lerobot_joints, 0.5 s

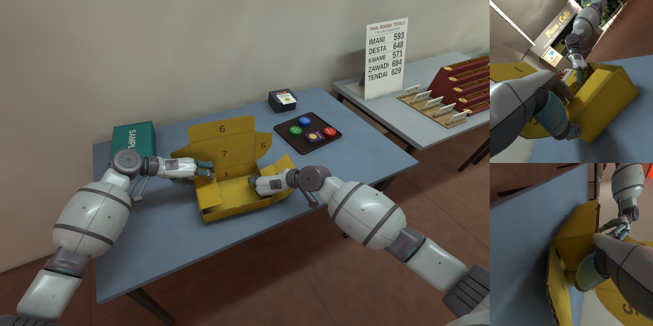R joints 27 40 -34 96 75 -36 -104, 688 -174 25, 76 9 -64, -13 99 -1, 0, tips 19 48 152, 26 65 153, 5 65 153. L joints 36 24 -26 86 87 -64 -86, 692 52 87, 31 -41 -86, 9 91 -40, 61, tips 21 -16 153, 29 -98 154, 6 -98 154. Torso joints 551. Base. Head -10 47. Camera 129 -13 750, 67 -12 -73, -17 -98 0
{"right_j1.pos": 27.1, "right_j2.pos": 39.9, "right_j3.pos": -33.8, "right_j4.pos": 95.9, "right_j5.pos": 75.2, "right_j6.pos": -35.7, "right_j7.pos": -103.8, "right_grip.pos": 0, "right_thumb_x.pos": 18.7, "right_thumb_y.pos": 48.2, "right_thumb_z.pos": 152.1, "right_index_x.pos": 26.1, "right_index_y.pos": 65.0, "right_index_z.pos": 153.2, "right_middle_x.pos": 4.8, "right_middle_y.pos": 65.2, "right_middle_z.pos": 152.7, "left_j1.pos": 36.4, "left_j2.pos": 24.5, "left_j3.pos": -26.1, "left_j4.pos": 85.5, "left_j5.pos": 87.3, "left_j6.pos": -64.3, "left_j7.pos": -85.6, "left_grip.pos": 52, "left_thumb_x.pos": 21.1, "left_thumb_y.pos": -16.2, "left_thumb_z.pos": 153.3, "left_index_x.pos": 29.3, "left_index_y.pos": -97.9, "left_index_z.pos": 154.3, "left_middle_x.pos": 5.8, "left_middle_y.pos": -98.1, "left_middle_z.pos": 154.3, "t1.pos": 550.7, "forward.pos": 0.0, "left.pos": 0.0, "turn_left.pos": 0.0, "pan.pos": -10.0, "tilt.pos": 47.0}

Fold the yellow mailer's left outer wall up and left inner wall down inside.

{"right_j1.pos": 25.0, "right_j2.pos": 39.7, "right_j3.pos": -33.3, "right_j4.pos": 95.3, "right_j5.pos": 78.6, "right_j6.pos": -30.3, "right_j7.pos": -111.7, "right_grip.pos": 0, "right_thumb_x.pos": 25.8, "right_thumb_y.pos": 83.2, "right_thumb_z.pos": 136.1, "right_index_x.pos": 29.2, "right_index_y.pos": 44.9, "right_index_z.pos": 143.1, "right_middle_x.pos": 6.9, "right_middle_y.pos": 54.3, "right_middle_z.pos": 148.0, "left_j1.pos": 36.7, "left_j2.pos": 24.4, "left_j3.pos": -26.2, "left_j4.pos": 85.4, "left_j5.pos": 87.1, "left_j6.pos": -64.4, "left_j7.pos": -85.5, "left_grip.pos": 50, "left_thumb_x.pos": 21.2, "left_thumb_y.pos": -17.1, "left_thumb_z.pos": 153.3, "left_index_x.pos": 29.6, "left_index_y.pos": -97.5, "left_index_z.pos": 154.3, "left_middle_x.pos": 5.8, "left_middle_y.pos": -97.9, "left_middle_z.pos": 154.3, "t1.pos": 549.5, "forward.pos": 0.0, "left.pos": 0.0, "turn_left.pos": 0.0, "pan.pos": -10.0, "tilt.pos": 47.1}
